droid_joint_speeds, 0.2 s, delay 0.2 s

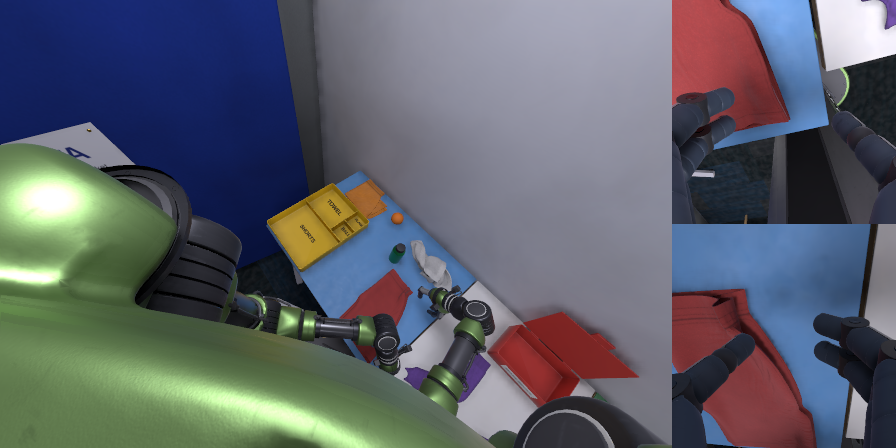R joints 19 -15 98 48 -78 91, 389 -224 92, 6 12 -99, -47 -87 -14, 44, tips 0 -31 145, 12 30 146, -12 30 146. L joints -69 -9 93 39 -72 102, 142 -124 81, 1 -1 -100, -75 -66 0, 73, tips 0 46 145, 12 -44 146, -12 -44 146. Torso joints 793. Base. Camera 92 27 1002, 45 21 -87, 42 -91 0

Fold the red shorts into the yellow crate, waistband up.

[0.00, 0.00, 0.00, 0.00, 0.00, 0.00, 0.65, 0.000, 0.000, 0.000, 0.000, 0.000, 0.000, 0.000, 0.000, 0.000, 0.23, 0.07, -0.06, -0.05, -0.39, -0.51, 0.41, 0.000, 0.000, 0.000, 0.000, 0.000, 0.000, 0.000, 0.000, 0.000, 0.000, 0.000, 0.000, 0.00]
